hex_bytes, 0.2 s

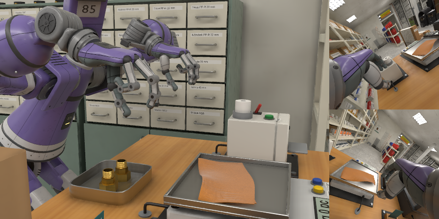R -48 123 634, 33 93 -18, 81 -37 -45, 45, tips 15 17 124, 24 77 126, 7 77 125, -10 41 66. L 51 130 993, 30 93 -24, -82 37 44, 40, tips 15 -19 124, 23 -75 125, 6 -74 125, -10 -40 66. Camera 333, 0 20 98, 100 0 0

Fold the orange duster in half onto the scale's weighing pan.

84792595A8877F2849BF58008858008007708008007728008008008008078037FF800800801947800800800800800800800800800800800800
